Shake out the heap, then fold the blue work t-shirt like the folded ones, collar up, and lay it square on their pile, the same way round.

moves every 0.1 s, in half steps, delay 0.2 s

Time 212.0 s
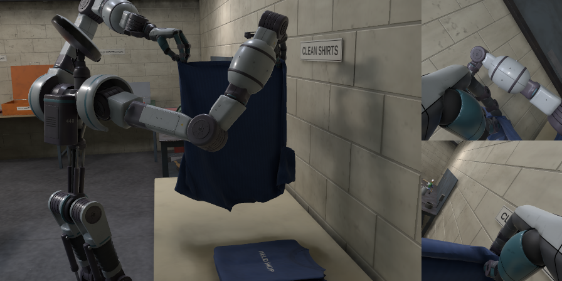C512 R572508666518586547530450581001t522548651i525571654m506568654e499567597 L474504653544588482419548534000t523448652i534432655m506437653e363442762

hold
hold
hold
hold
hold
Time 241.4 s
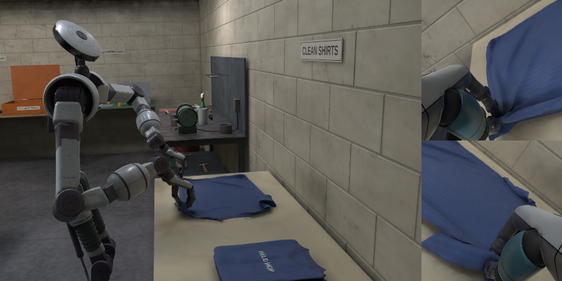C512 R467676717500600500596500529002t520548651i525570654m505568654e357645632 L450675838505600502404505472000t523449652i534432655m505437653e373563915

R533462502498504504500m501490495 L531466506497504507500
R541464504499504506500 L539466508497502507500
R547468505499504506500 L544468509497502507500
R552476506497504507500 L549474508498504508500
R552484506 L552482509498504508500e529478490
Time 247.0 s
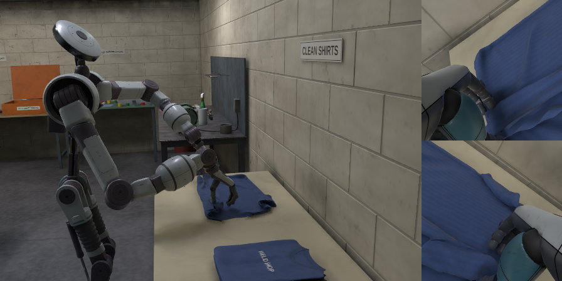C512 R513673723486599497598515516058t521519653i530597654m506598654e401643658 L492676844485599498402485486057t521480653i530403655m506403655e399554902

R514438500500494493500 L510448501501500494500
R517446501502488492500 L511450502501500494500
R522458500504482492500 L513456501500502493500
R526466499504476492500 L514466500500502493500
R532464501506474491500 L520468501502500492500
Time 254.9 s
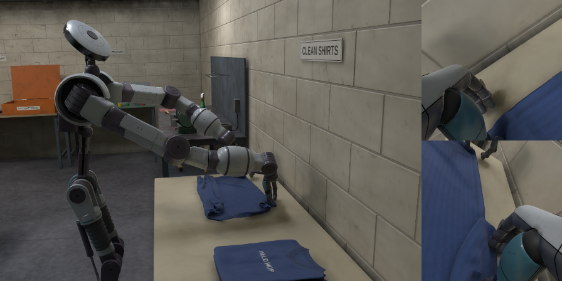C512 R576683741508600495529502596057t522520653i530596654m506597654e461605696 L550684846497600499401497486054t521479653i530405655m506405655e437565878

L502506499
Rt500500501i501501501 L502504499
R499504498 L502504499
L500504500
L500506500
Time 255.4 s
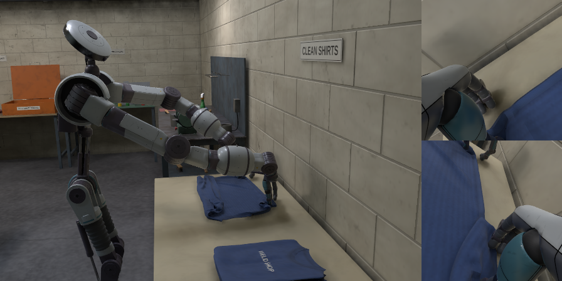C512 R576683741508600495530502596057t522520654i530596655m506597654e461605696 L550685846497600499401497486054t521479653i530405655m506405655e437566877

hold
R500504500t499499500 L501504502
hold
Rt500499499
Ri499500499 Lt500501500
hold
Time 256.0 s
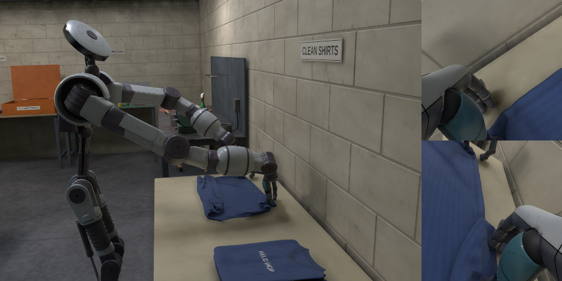C512 R576683741508600496530502596056t521520653i530597655m506597654e461606695 L550685846497600499401497486054t521479653i530405655m506405655e437566877

Rt500499500
hold
R503504501496500501500 L500504500
R503504501492500503500t501499500 Li501500500
R502506503489500502500
R501506502489500502500i501500501
R500506500492500503500
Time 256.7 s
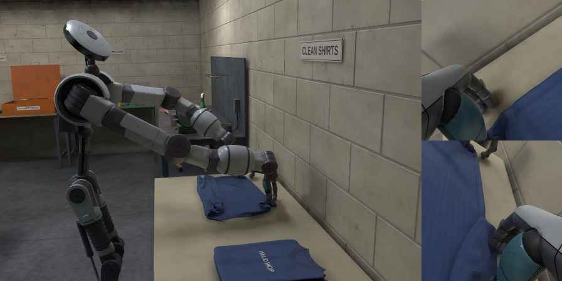C512 R576683741507599492529506595057t521519653i529596654m506597654e462604697 L550685846497600499401497486054t521479653i530405655m506405655e437566877

hold
R500508500t500501500
Li499500500
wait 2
R499506498t500503500i500496500m500497500 Lt500497500i500504500m500504500
Rt500507500i500495500m500493500 Lt500495500i500505500m500505500
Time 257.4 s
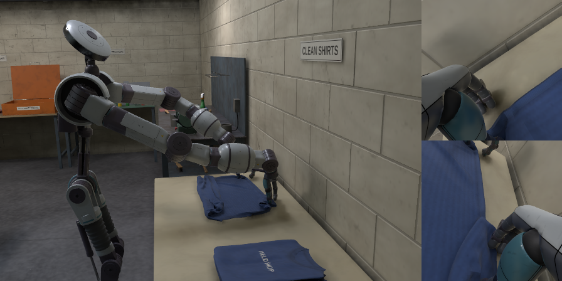C512 R576683741506599489530509595057t522520653i530596655m506597654e463602698 L550685846497600499401497486054t521479653i530405655m506405655e437566877

Rt500510500m500490500 Li500505500m500505500
Rt500504500i500495500m500495500 Lt500495500i500505500m500505500
Rt500503500i500495500m500496500 Lt500496500i500505500m500504500
Rt500502500i500495500 Lt500496500
Rt500505499i500496499 Lt500495500i500503500m500502500
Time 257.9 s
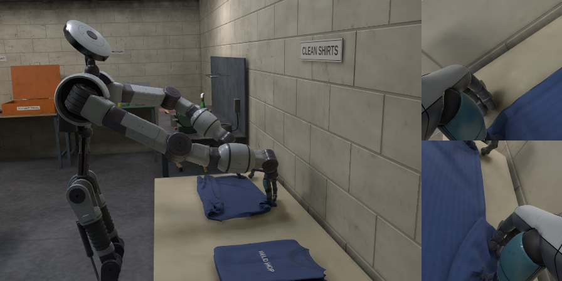C512 R576683741506599489530509595041t522527653i530589655m506588654e463603698 L550685846497600499401497486043t521475653i530412655m506413655e437566878

Rt501519496i500488497m500493498 Lt501496499i500503499m500502499
Rt502529492i500481495m500489497 Lt501489498i500507499m500505499
Rt502523494i500485497 Lt502482496i500511497m500507498
R501504502t501509498i500493499m500494499 Lt501485497i500509498
Rt499496502i500501501m500498501 L500506500t500505502i500494501m500496501
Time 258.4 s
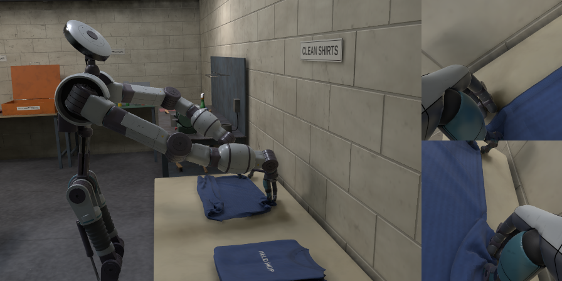C512 R576683741506599488530509595003t523552647i530573651m506578652e463603698 L550686846497600499401497486027t522465652i530420653m506418654e437566877

R498506501t499493503i500502501 L500506500t499513503
R499508498t499492503i500503502m500500502 L500506500t499516503
R499510498t499493503 L498510501t499513502
R499510498i500503502
Rt500497501
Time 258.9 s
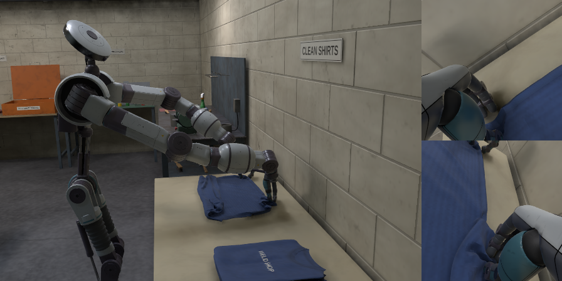C512 R576684741506599488529509595012t522543652i530574653m506576654e463602699 L551686846497600499401497486038t521472654i530414654m506414654e437566877

R500510500t500498501m500499500 L499510498
Rt500501500i500501501m500498500 Lt500494500i500503500m500504500
R499508498t500503500 L500508500t501493499i500504500m500505500
Ri500501501 Lt501492499i500504500m500505500
R501508497t500501500m500499500 L501506502t501497499i500505500m500505500
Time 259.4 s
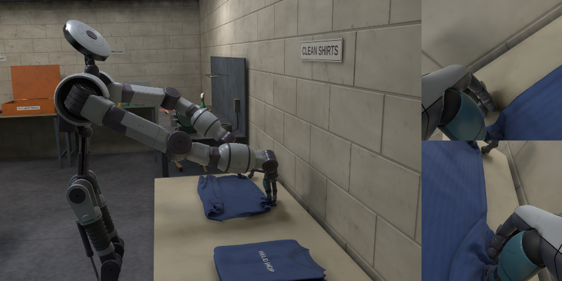C512 R576684741506599489529509595011t521542652i529573653m506574654e463602699 L550685846496600499401496486035t520472654i530416654m506417655e437566877

R502506499t500499500 Li500505500m500504500
Ri501502501 L503504501i500505500
Rt500498500 Lt501496500i500502500
R501504497i500503501 Lt501485497i500507497m500504498
Lt503472493i500515495m500508497
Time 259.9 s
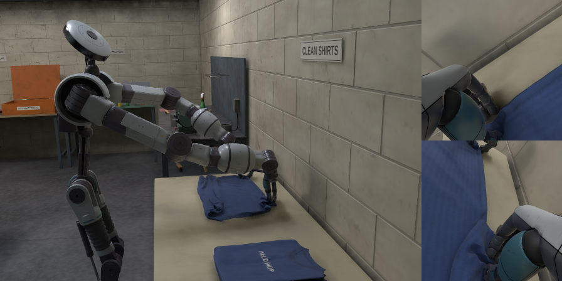C512 R576684741506599489529509595010t521543652i530572653m506573654e463603699 L551686846497600499401497486027t521469653i530421655m506422655e437566877

Rt500499501i500503501 Lt504466488i500520492m501511495
Rt500499501 Lt503477491i500514495m501509497
L500502500t501486495i499510497m500505499
R500506500 L500504500t501492497i499507498m500501501
L500506500t501496499i499505499m500500501
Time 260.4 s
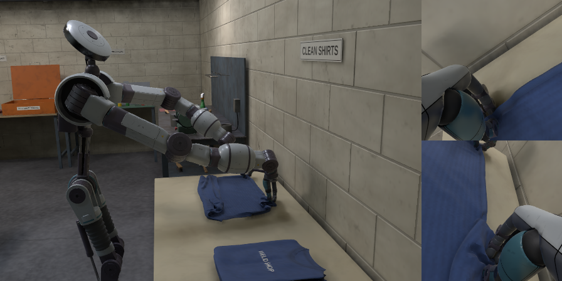C512 R576683741506599488529509595012t521541653i530573654m506573654e463603698 L551686846497600499401497486000t523449649i530430652m506432651e437566877

R500508500 L500508500t500499501i500504500m500500502
L500510500t500502502i500502501m500499502
L499510498t500504502i500501501
Lm500500501
Lt500504501
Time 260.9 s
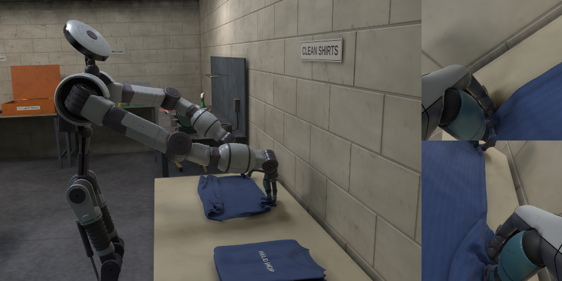C512 R576683741506599488529509595012t521541653i530573654m506573654e463602699 L551686846497600499401497486000t522451651i529431653m506431653e437567877

Lt500504502i500499501
Rt501507498i500498500m500497500 Lt501497500i500504499m500503499
Rt502519494i500491497m500494498 L497510499t502485495i500511496m500506497
Rt503529489i500483494m500490496 Lt503473488i500519491m500510495
Rt503528488i499483493m500490496 L500508500t504473488i499520491m500509495
L500506500m501508496
Ri499483493
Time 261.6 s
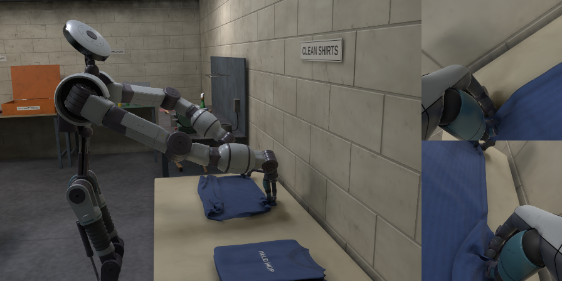C512 R576684741506599488529509595000t522551651i530569652m506567652e463602699 L550686846497600499401497486000t522449651i531432653m506435652e437567877

Rt504525489i500482493m501495498 L501504502m501508497
R502504499
Rt504526489i500481493
Rt504526488m500494497 L501506502t505473488i503521491m501509496
Rt504527488i500480492
Rm500493498
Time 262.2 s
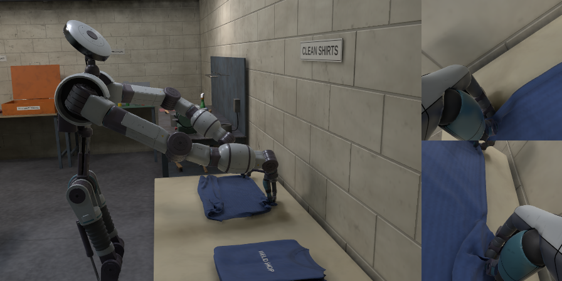C512 R576684741506599488529509595000t521551651i529569653m506564652e463602699 L551686846497600499401497486000t520450651i526433653m506436653e437567877

hold
Rt504528487
R499502498i500479491 L498502501
R499496498502500499500m500493496 L498496501
R499484498506500498500 L499486503502500499500
R498470501508500497500t503528487 L499476503
R497460499511500498500m501494497 L497470502501500497500
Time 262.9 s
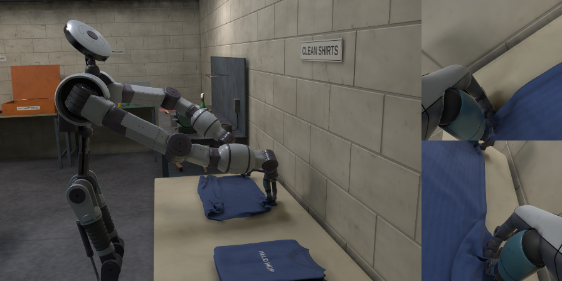C512 R576682741506599490529508595000t522552651i533568654m505562652e462604696 L550685846497600500401497486000t520450651i526432653m506436653e437566878

R494460499511500498500 L496472501501500497500
R494458502511502498500 L494476502501500497500
R493456504509504499500 L494474499501500494500
R491456501508504497500 L492476503501500494500e486484519
R488454503506504498500 L492478498501500494500e488486518
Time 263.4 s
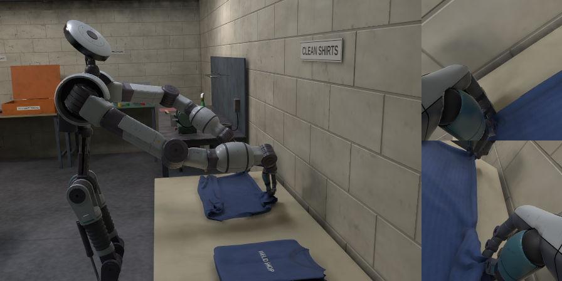C512 R575670742509600499531499595000t522552651i534568654m506562652e459609688 L550676846502600501401502486000t520450651i526432653m506436653e434562883

R485456503506504498500 L490478499501500494500e488488518
R485458503507504500500 L490484499501500494500
R489468502504504499500 L493486500499500496500
R494480502503502501500 L496492498
R497496502
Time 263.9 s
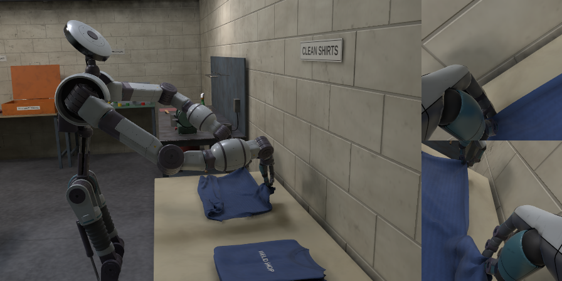C512 R572659742511599502535494594000t522552651i534568654m506562652e455613681 L548671846506600501401506486000t520450651i526432653m506436653e430560887

R500500500 L500502500
hold
hold
hold
hold
hold
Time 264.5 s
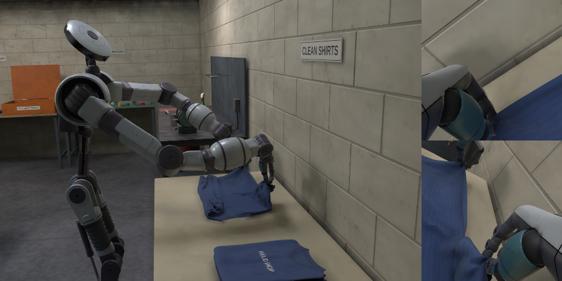C512 R572659742510599503534494594000t522552651i534568654m506562652e455613681 L548671846506600501401506486000t520450651i526432653m506436653e430559887

hold
hold
hold
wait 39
R497496499502502499500 L498500501501500497500
R494492499 L497498499
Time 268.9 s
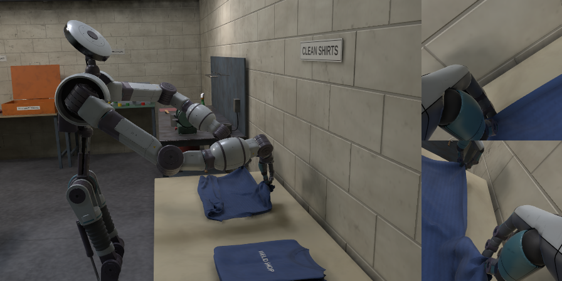C512 R572659743510599503534494594000t522552651i534568654m506562652e455613681 L548671846506600501401506486000t520450651i526432653m506436653e430560887

R487484499501504497500 L494498499501500497500
R483476499502504496500 L493494497501500497500
R474472498502506496500 L490496499501500494500
R469468497504508495500 L486496500500500493500
R463464498504510495500 L483496499501500490500
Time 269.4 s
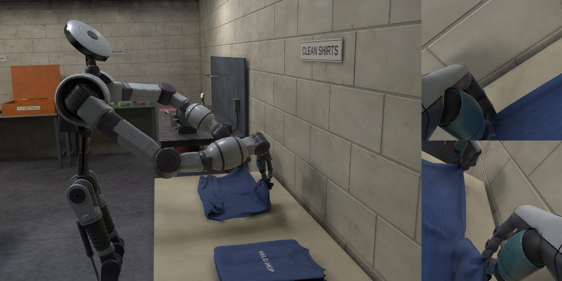C512 R568653742513599504538491592000t522552651i534568654m506562652e451617676 L546670846510600502401510486000t520450651i526432653m507436653e428560889

R456468496504512495500 L481496501501500490500
R449476496506512494500 L479498497501500490500
R446490495504512492500 L479500497502500489500t505472488
R443502494504512495500 L476504497501500490500e478514517
R443510494504514495500 L476506497501500490500
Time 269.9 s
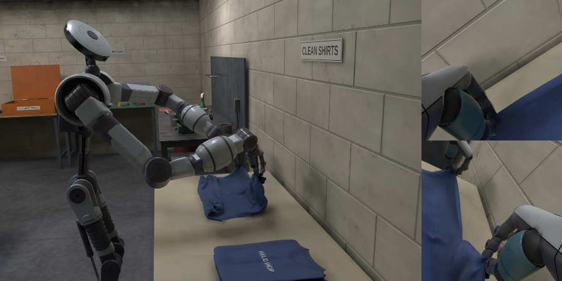C512 R556648741520598506547485587000t522553651i534568654m506562652e440626666 L541670845518598503403519486000t520450651i526432654m506436653e422564895

R442512493504514495500 L474508498502500492500i503521491m500510496
R438520493504514495500 L471514496502500492500
R441522491504514495500 L474512498502500492500i501522491m500510495
R445524493504514495500 L477512498502500492500t504472487m501510495
R451524494502512496500 L481512496500500493500
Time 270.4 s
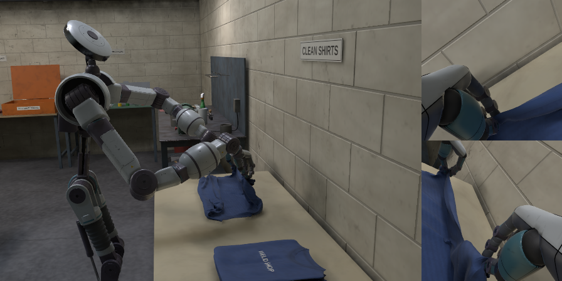C512 R542652739525597507556480580000t522553651i534568654m506562652e424636658 L535672844526597504404526487000t522449651i534435654m505437653e416569899

R453530495502508499500 L480516499501500494500
R456534496502506499500 L482514498501500494500t503471487m501510495
R458540494503506498500 L483516497499500496500
R460546493503506498500 L484518498499500496500
R462546494503506498500 L486518497501500494500
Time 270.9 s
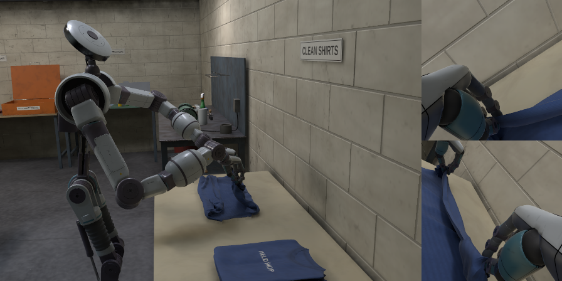C512 R531659738528596507561477576000t522553651i534568654m506562652e410643654 L531675844530595504406530487000t523449651i535435654m506436654e411574901

R468544495502506499500 L487516499m500511494e493512500
R472542497502504499500 L490514499499500496500e496508501
R480536499501504497500 L493512500
R484532498 L494514499501500497500i494520491
R490518499 L497506499
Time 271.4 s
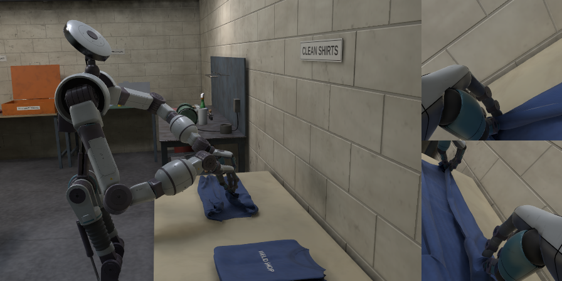C512 R523670737530595507564474572000t522553651i534568654m506562652e399648653 L528679843533594504407534487000t523449652i535435654m505437654e409577901

R494510499 L500502500t504471487
Li502523490
hold
Lt507470486
R500500500 Lt506469486m502512494
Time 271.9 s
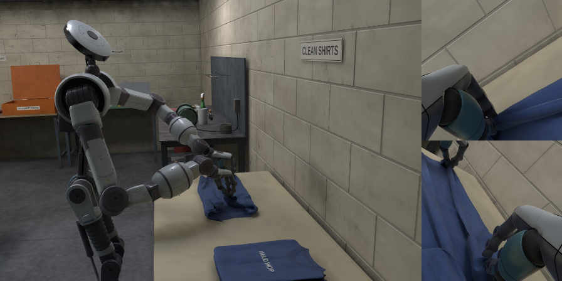C512 R522672737530595507564474572000t522553651i534568654m506562652e396649653 L528679843534594505407535487000t520449652i528434655m505436654e409578901

Li500523489
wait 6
R500500500502502499500
hold
hold
hold
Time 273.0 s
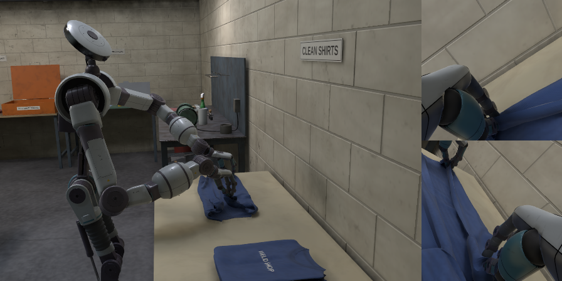C512 R522673737530595508565474571000t522553651i534568654m506562652e396649653 L528679843534594505407535487000t521449652i530434655m505436655e409578901

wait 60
R497508499499500503500 L499504498
R496516498499500506500 L499506498499500503500
R494526499498500508500 L497508499499500506500
R494528499 L500508500499500506500
R493528500499498506500 L500508500501500504500
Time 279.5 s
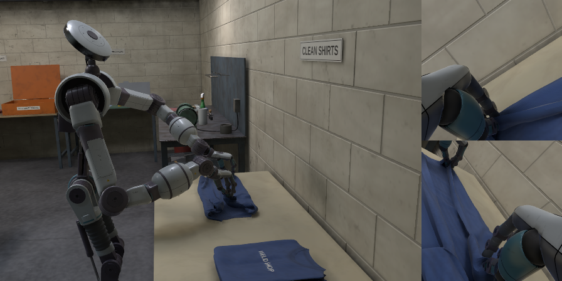C512 R521675737528596507565475571000t522553651i534568654m506562652e396649653 L528680843533594505407534487000t521449652i530434655m505436655e409578901

R493522497499498506500t503527488i495480491m501494497 L500508500t505470486
R498510497t502516493i496487494m501500499 L500502500t504480491i499513493m501505496
Rt501496500i498503499m500512502 Lt502501499i500496499m500491499
R498502501t501481502i500512500m500516501 Lt501516501i500483500m500486499
Rt501478503i499514501m500518502 Lt501520502i500483500m500484500
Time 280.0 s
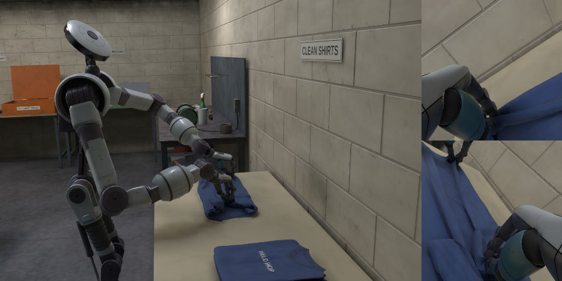C512 R520680736524597507566479572000t520553651i530570654m506566652e396649653 L528682843531595505406531487000t520449651i530432654m506434654e410578900

Rt500481502i499513501 Lt500519502i500485500m500486501
Rt500492501i500505501m500506501 Lt500508501i500495500m500492501
Rt500499500 Lt500502500m500497500
Ri500499500 Lt500499500
Li500501500
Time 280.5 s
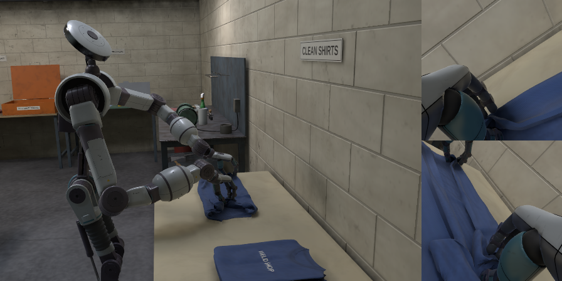C512 R520680737524597507566479572030t521533653i530583655m506583654e396649653 L528682843531595505406531487031t521468653i530416654m506416654e410578900

hold
hold
hold
hold
R502498499
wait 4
Le489514502
Le478532503
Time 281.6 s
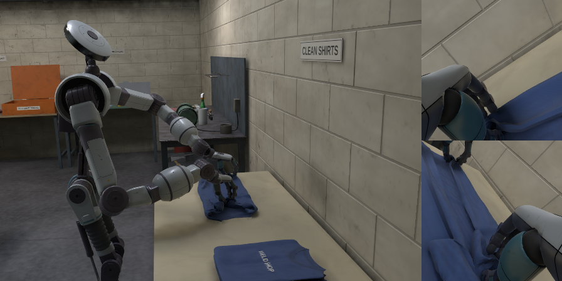C512 R520680736524597507566479572030t521533653i530583655m506583654e396649653 L528682843531595505406531487031t521468653i530417654m506416654e410578900

L498502501e469544504
L498500501498500501500e468546502
L498502501e468548502
R501500502 L501500502500500500500e468548499
Le469548497
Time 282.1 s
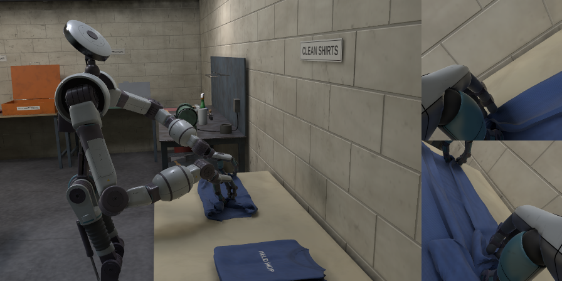C512 R520679736524597507566479572030t521533653i530583655m506583654e396649653 L528682843530595504406530487031t521468653i530417654m506416654e404587901

L500498500e469546494
Le468548492
Le470550491
Le471550488
L501500502e471548486
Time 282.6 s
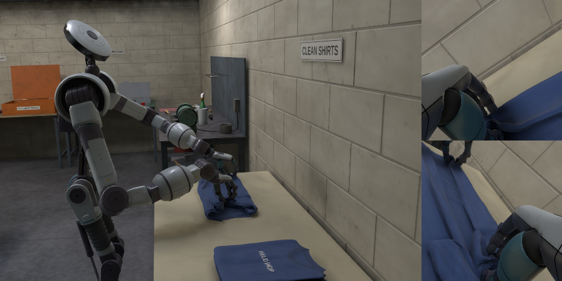C512 R520680737524597507566479572030t521533653i530583655m506583654e396649653 L528682843530595504406530487031t521468653i530417654m506416654e396599899

Le472548483
Le472550480
L497504499e472552480
Le473550477
Le473550475
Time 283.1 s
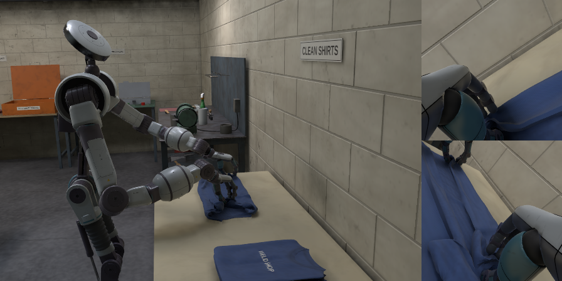C512 R520680737524597507566479572030t521533653i530583655m506583654e396649653 L528682843530595504406530487031t521468653i530417654m506416654e389611895

Le474552469
Le473552467
L499504498e476554463
Le476552461
Le477552458
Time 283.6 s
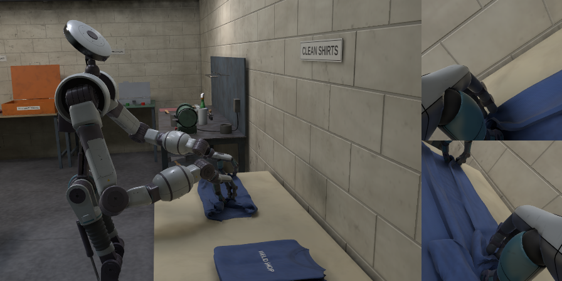C512 R520680737524597507566479572030t521533653i530583655m506583654e396649653 L528682843530595504406531487031t521468653i530417654m506416654e383624888

Le477552455
Le479552451
Rt500499500i500502500m500501500 Lt500502500i500498500m500498500e480550448
R500494500t500495500i500505500m500505500 L500496500500500500500t500505500i500495500m500495500e488530465
R499490498499500503500t500492500i500508500m500508500 L500492500501502502500t500509500i500492500m500492500e497510488
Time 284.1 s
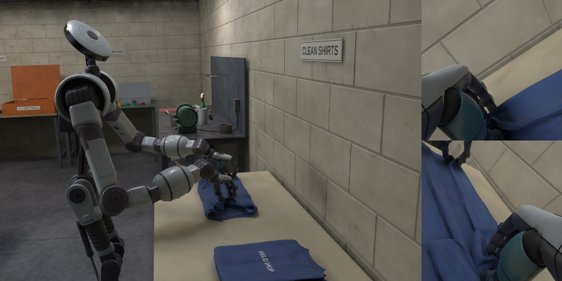C512 R520680737524597507566479572031t521533653i530583655m506584654e396649653 L528682843530595504406531487031t521468653i530416654m506416654e378636876

R499482498499498503500t500490500i500509500m500510500 L499484503501502502500t500509500i500491500m500491500e504492507
R500478500499498503500 L500480500499504503500e507486514
R500466500499496503500 L501466502501506504500
R497460499499496506500m500501500 L501460502500508507500
R498450501499494506500 L502452503498510508500
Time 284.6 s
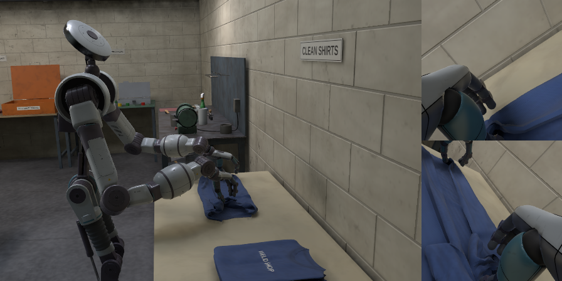C512 R520674736522597507565481574052t521522653i530594655m506594655e399647652 L528676844528596504405528490052t521478653i530406654m506406654e378635877

R498444504499494506500 L502448503498510508500
R496444505498492508500 L503450505498512508500
R497444507499490510500 L501458502498514511500
R497454509499490510500 L503466505498518508500
R496466512498488508500 L503478505502524506500
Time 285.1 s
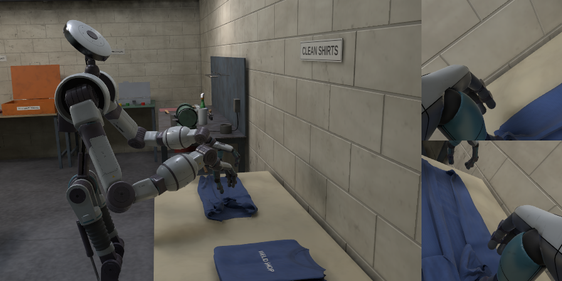C512 R519661737516598507561485577052t521522653i530594655m506595655e406642650 L528666844522598501402522499052t521478653i530406654m506406654e383627885

R492476524497488507500 L502486506501526504500
R488478537496486505500 L502484506501526504500
R484480552496486505500 L502488506501526504500
R481482561497486507500e532500537 L503488508502528503500
R477484570497488507500 L503488508502528503500
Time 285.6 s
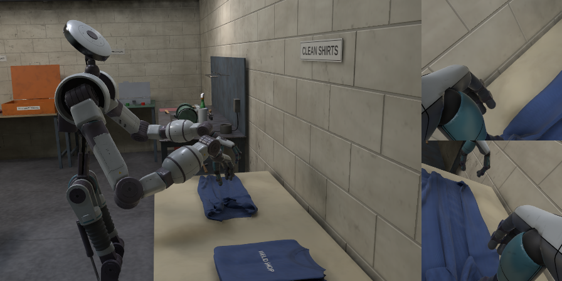C512 R515654746510599505552490585052t521522653i530594655m506595655e415639652 L528661845517599498404517523052t521478653i530406654m506406654e386618891

R475486577497488507500 L503490508501526504500
R473486583496488505500 L503488505501526504500
R470488588498486504500 L502492506501526504500
R469490590498486504500 L503490508502526503500
R467492592496486505500 L503492508501526504500
